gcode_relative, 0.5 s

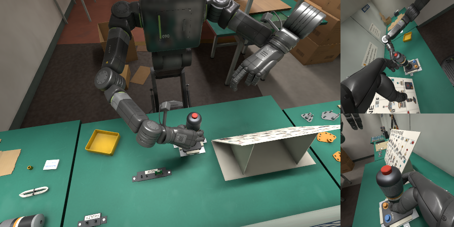R 519 2 137, -58 41 -71, 58 81 -1, 55, tips 16 12 125, 24 82 125, 6 82 125, -10 42 56, -22 41 51. L 460 193 320, 0 0 -100, -27 96 0, 75, tips 15 -2 124, 23 -92 125, 6 -92 125, -10 -40 66, -22 -39 59. Base. Camera 854 -130 734, -59 7 -81, 16 99 -2

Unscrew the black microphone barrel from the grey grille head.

T1 G91 G1 X-2.1 Y-2.4 Z-0.7 A-0.2 B-0.1 C-33.8 S63.8
T1 M100 (thumb) -1.1 -3.6 0.0
T1 M100 (index) 0.0 2.5 -0.4
T1 M100 (middle) 0.0 2.5 -0.1
T1 M100 (ring) -0.4 -1.2 6.3
T1 M100 (little) 0.7 -2.0 6.4
T2 G91 G1 X-0.2 Y-0.7 Z0.2 A0.0 B0.0 C0.0 S75.7
